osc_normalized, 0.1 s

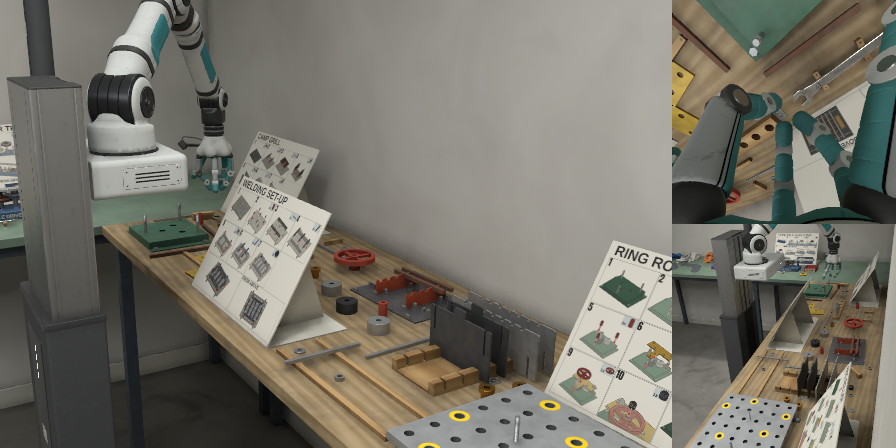R 437 427 164, 0 0 -100, 100 -8 0, 18, tips 0 -17 146, 110 -35 132, 10 14 146, -10 14 147, -113 -37 129. Base. Camera -372 -1609 654, 50 83 -27, 86 -51 1

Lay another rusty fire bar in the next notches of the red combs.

[-0.027, 0.083, 0.002, -0.002, -0.004, -0.003, 0.78, 0.000, 0.000, 0.000, 0.000, 0.000, 0.000, 0.000, 0.000, 0.000, 0.000, 0.000, 0.000, 0.000, 0.000, 0.000, 0.000, 0.000, 0.000]
